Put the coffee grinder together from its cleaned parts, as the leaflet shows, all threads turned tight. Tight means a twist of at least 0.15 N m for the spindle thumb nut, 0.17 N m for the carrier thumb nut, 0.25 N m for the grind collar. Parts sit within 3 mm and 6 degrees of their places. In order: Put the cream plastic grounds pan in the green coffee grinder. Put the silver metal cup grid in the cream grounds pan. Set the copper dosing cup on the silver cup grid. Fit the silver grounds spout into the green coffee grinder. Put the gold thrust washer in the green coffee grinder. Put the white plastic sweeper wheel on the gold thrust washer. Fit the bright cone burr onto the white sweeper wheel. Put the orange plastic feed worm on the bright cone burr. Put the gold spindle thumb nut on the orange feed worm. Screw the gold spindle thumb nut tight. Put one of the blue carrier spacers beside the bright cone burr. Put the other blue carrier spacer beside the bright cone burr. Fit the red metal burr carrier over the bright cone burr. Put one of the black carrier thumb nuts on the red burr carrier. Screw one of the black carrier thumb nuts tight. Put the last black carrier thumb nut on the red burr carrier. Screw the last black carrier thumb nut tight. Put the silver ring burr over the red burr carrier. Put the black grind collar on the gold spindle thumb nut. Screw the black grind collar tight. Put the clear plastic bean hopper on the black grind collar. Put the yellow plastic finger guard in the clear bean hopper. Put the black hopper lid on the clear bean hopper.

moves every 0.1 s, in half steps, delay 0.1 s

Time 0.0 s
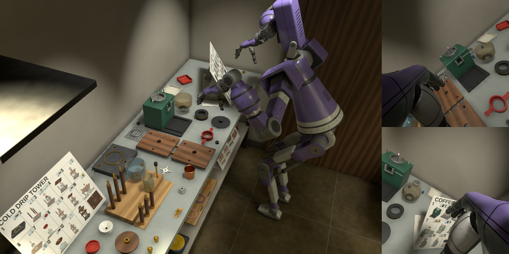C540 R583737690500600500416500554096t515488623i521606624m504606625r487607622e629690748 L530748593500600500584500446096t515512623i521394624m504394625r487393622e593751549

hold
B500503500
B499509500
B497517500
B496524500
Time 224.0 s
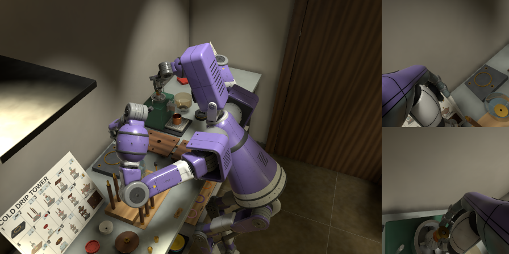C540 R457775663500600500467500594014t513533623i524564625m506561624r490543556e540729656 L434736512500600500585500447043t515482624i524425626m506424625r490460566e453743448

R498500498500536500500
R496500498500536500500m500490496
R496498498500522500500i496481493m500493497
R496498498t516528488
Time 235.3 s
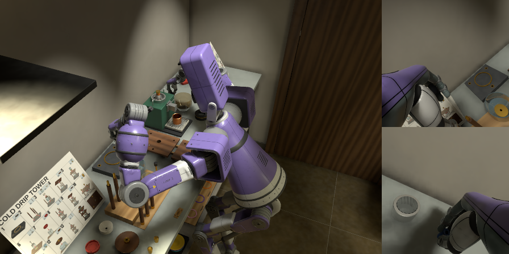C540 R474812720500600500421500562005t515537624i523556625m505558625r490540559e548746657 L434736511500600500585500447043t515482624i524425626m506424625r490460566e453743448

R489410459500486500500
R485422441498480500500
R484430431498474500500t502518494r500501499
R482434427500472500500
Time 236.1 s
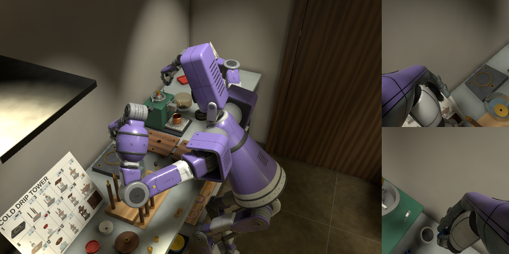C540 R467779693500600501406500533005t515537624i524556625m505558625r490543556e559736658 L434736511500600500585500447043t515482624i524425626m506424625r490460566e453743448

R480448427498474500500
R485468439498478500500
R489498463498486500500
R495524488
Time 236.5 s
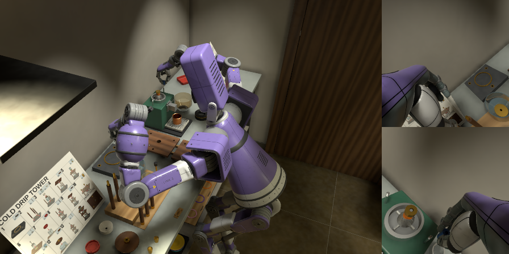C540 R464769679499600500401499516005t515537624i524556625m505558625r490543556e558733658 L434736511500600500585500447043t515482624i524425626m506424625r490460566e453743448

R500524498
hold
R500502500
hold
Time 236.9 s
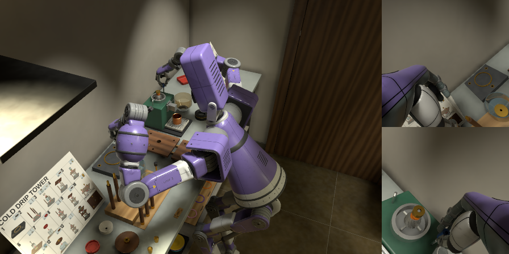C540 R463773678500600500401500515005t515537624i524556625m505558625r490543556e559734658 L434736511500600500585500447043t515482624i524425626m506424625r490460566e453743448

hold
R500504500
R500510500
R502514502
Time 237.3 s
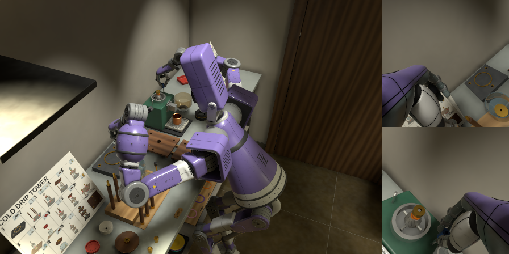C540 R463774678500600500401500515005t515537624i524556625m505558625r490543556e559734658 L434736511500600500585500447043t515482624i524425626m506424625r490460566e453743448

R500514502
R500508500
hold
hold
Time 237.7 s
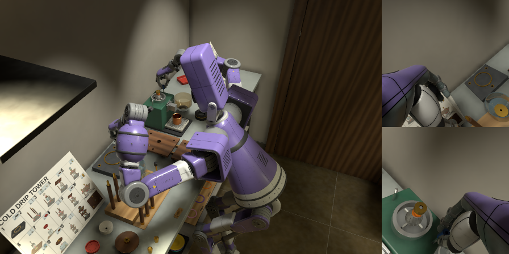C540 R463776679500600500401500515005t515537624i524556625m505558625r490543556e559735658 L434736511500600500585500447043t515482624i524425626m506424625r490460566e453743448

R500514500
R500528500
R500534500
R500532500
